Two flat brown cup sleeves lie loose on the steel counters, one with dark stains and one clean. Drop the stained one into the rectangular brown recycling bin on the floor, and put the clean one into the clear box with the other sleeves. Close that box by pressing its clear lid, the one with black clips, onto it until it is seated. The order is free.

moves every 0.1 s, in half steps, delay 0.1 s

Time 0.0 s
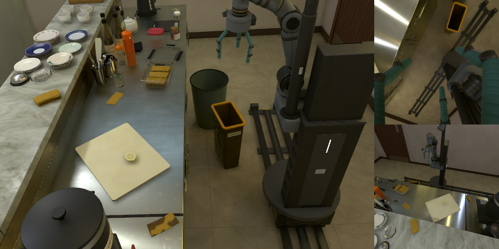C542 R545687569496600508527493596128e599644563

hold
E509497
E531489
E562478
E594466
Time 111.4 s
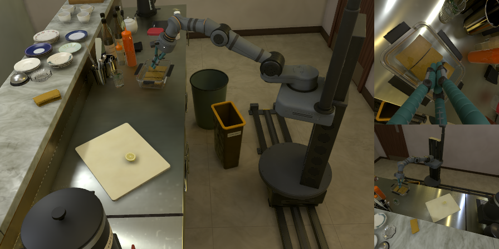C542 R442742644450586508415450514002e534685617

R500510498
hold
hold
R500512498
R502518498
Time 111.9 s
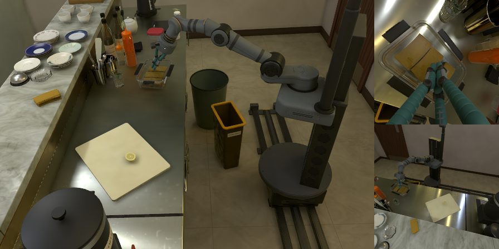C542 R443742644450586508415449514002e534684617

R504530497
R506542497
R508554497
R510564496
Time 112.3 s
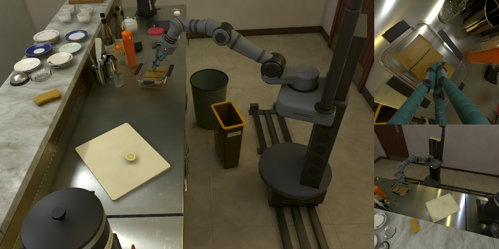C542 R443742644447584509417446513002e536682615

R510572496
R510576496
R510578496
hold
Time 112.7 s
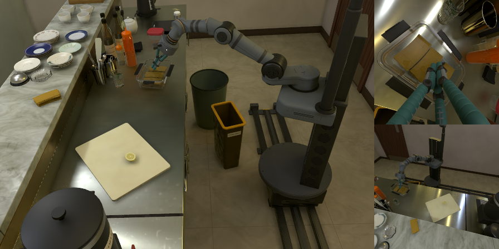C542 R443742644445583510418444513002e537681614

hold
R508564497
R506546497
R504516499
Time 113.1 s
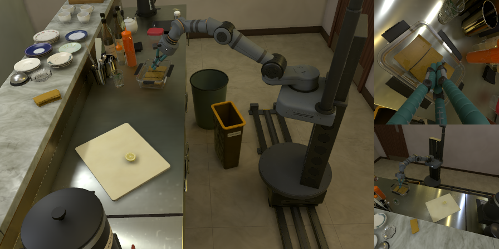C542 R443742644447584509417446513002e536681615

R504484499496498490534
R508458499498492500500
R517442495498482511500
R531454489497468519500e553438501
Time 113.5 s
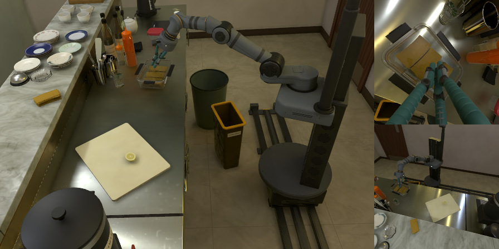C542 R445735643447584504416446508015e539678617

R537470490496458525500e564440507
R541476489495454529500e560454520
R545476490495452531500
R545480488495458531500
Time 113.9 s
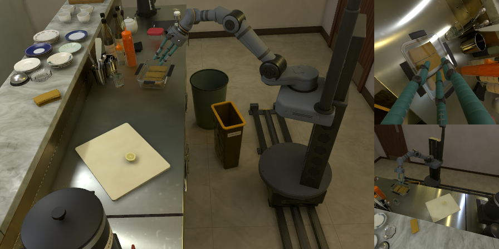C542 R454729641432571482431430484036e552667620

R547488488494470534500
R550504485492492536500
R555520489492514538500
R559532488491528540500
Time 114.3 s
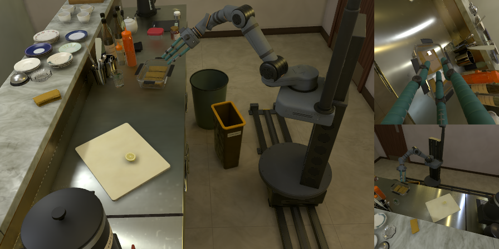C542 R465729638417549474454413484036e562664619

R560540494491536540500
R549544502492538536500
R533546504494534534500
R514552508497530531500
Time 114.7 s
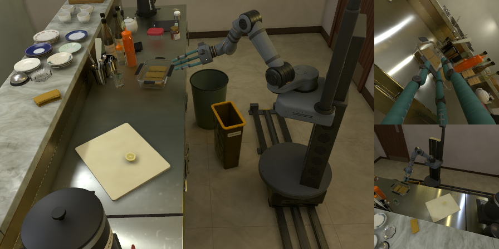C542 R476738637402521497479402499036e567672615

R498554511500528526500
R483544509502522522500
R477532506503516516500
R470516505501508508500
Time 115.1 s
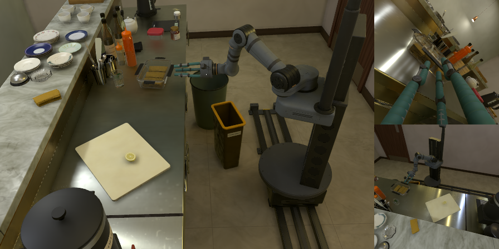C542 R474748639401504514496400500036e560689614

R466504504e482518487
R468500505
R476498502
R486494502
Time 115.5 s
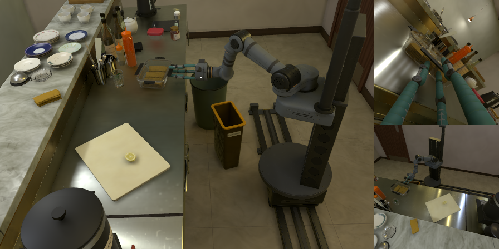C542 R467749640401503515497400501036e556691613

R492490499
R498488500
R500488500
R500488502
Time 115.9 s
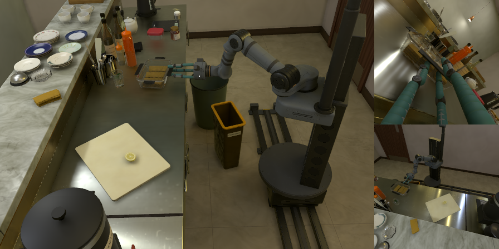C542 R466746640401504514496400501036e556689612

R500490502
hold
hold
hold
R502502500
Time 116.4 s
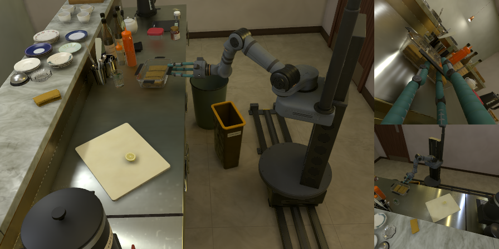C542 R466745640401504514496400501036e557689612

R502504500
R500508500
R500512500
R502514500
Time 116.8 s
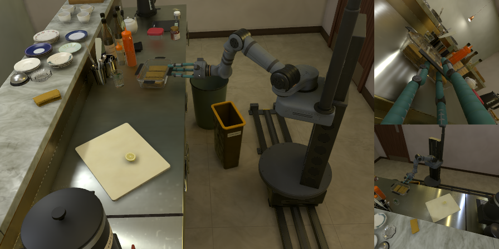C542 R466747640401504515496400501036e556690613

R508510499
R520506497
R532502495
R541498491500500498500
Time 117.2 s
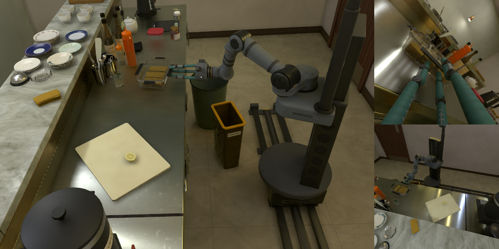C542 R471749639401504515497400500036e558691613

R549492492499498494540
R553478491500492486540
R553462491498486476540
R555454489499482470540
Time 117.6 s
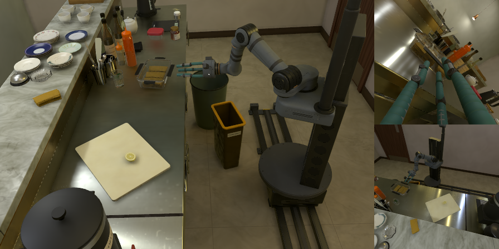C542 R482744637401514510486401501047e567678613

R555456489499482468537
R545464492498486474500
R534474494499490480500
R516488497
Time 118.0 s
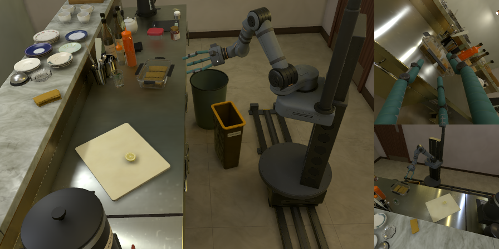C542 R492735635406533499467406500082e578661609

R504496499
R500500500
hold
hold
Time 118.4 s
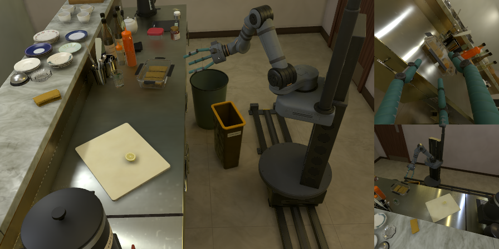C542 R493735635406534499466406500084e578660608

hold
hold
hold
hold
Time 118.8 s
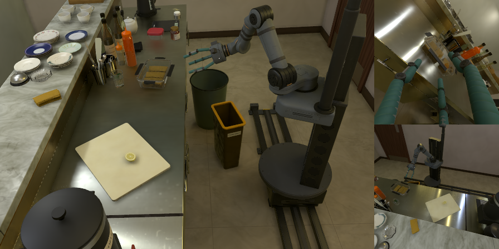C542 R493735635406534499466406500084e578660608

hold
hold
hold
hold
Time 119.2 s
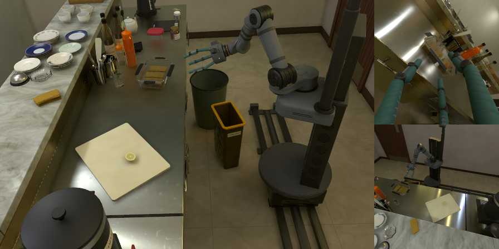C542 R493735635406534499466406500084e578660608

done
